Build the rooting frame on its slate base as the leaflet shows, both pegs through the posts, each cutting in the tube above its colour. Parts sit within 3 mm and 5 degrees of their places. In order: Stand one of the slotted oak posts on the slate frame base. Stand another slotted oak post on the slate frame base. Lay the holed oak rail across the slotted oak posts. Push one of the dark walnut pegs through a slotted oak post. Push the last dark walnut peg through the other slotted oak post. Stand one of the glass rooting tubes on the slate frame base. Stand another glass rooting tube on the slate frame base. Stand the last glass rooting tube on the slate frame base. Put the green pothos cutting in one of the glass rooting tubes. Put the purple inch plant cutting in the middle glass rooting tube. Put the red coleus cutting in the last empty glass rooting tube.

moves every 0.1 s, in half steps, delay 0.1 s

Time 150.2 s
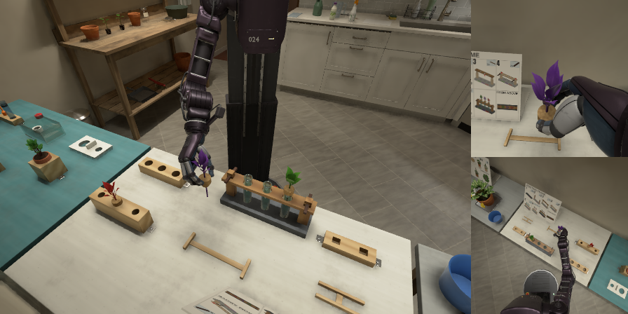C541 R479612356545580460434499425026t513520604i520558605m505560605r492535547l482535543e458603452

R591512541500460500500
R593520547500462500500
R592526553500462500500e501510520
R592528557500464498500
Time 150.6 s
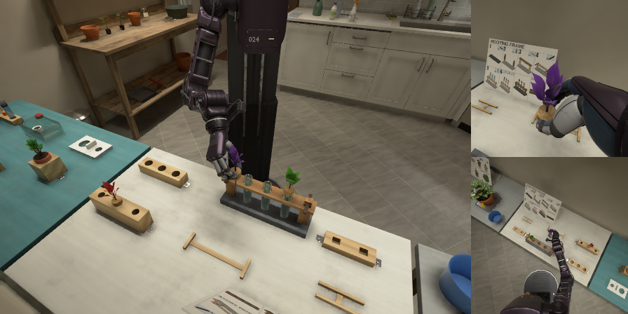C541 R499615365554580475459499409026t513520604i520558605m505560605r492535547l482535543e459605456

R584528556500468500500
R577528550500470500500
R557532536500478500500
R533540520500488500500
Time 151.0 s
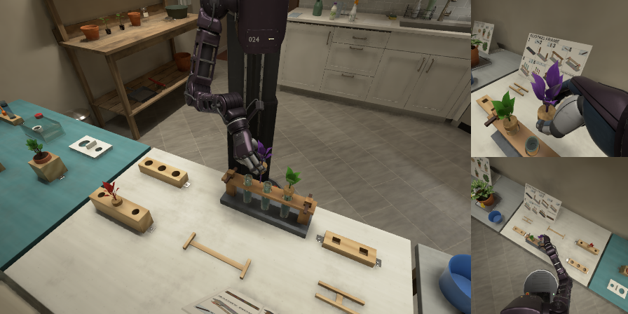C541 R517621377559580489483499402026t513520604i520558605m505560605r492535547l482535543e461608460

R513548509500494500500
R504550504
R502544500
R502540500
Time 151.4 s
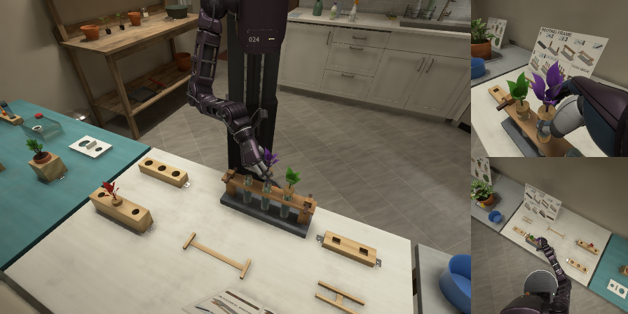C541 R521631380559580492489499401026t513520604i520558605m505560605r492535547l482535543e462609463

R502528502
hold
hold
hold
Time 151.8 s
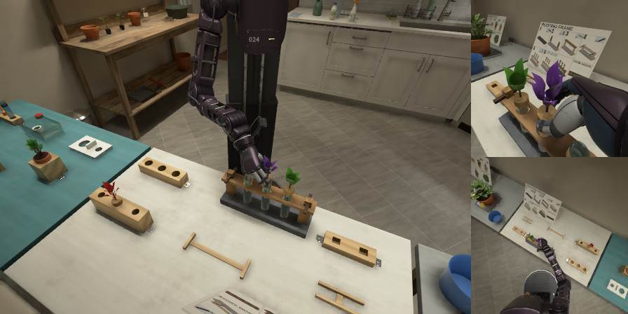C541 R521637380559580492489499401026t513520604i520558605m505560605r492535547l482535543e463610464

R502500500t501508499i499497500r499501499
R504502500
R506504500
R506504502
